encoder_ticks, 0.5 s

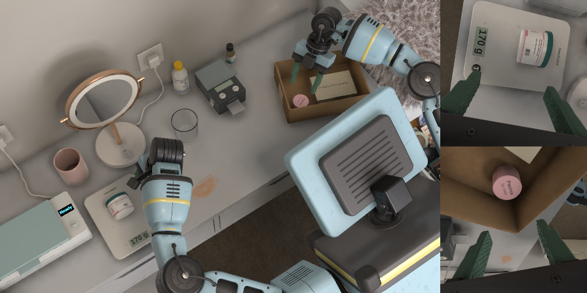R joints 154 17 -115 48 -34 92 93, 657 -128 133, -19 42 -89, -91 -41 0, 60. L joints -18 130 69 83 -93 102 115, 611 436 131, 10 38 -92, 100 -6 8, 84. Torso joints 181. Camera -57 564 1606, 41 -22 -89, -54 -84 -3
3804,2247,737,2591,1663,3097,3107,60,1843,3530,2830,2997,985,3208,3356,84,181

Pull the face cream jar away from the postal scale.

3804,2246,737,2590,1663,3098,3106,60,1801,3610,2758,2955,855,3217,3406,84,181
